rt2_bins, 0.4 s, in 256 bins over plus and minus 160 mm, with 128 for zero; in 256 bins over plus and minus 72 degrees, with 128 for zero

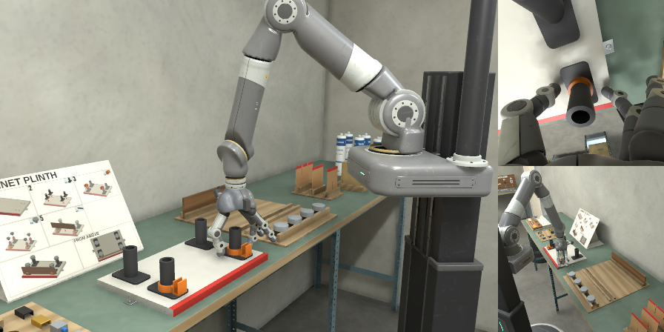R 478 -78 39, 0 0 -100, -85 -53 0, 75, tips 0 -50 176, 30 116 164, 0 49 178, -30 117 164. Base. Camera 512 1193 535, -5 -98 -20, -100 5 1

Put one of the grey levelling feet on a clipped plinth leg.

0 128 128 141 128 128 128 126 128 128 128 128 131 126 128 128 128 128 130 126 128 128 128
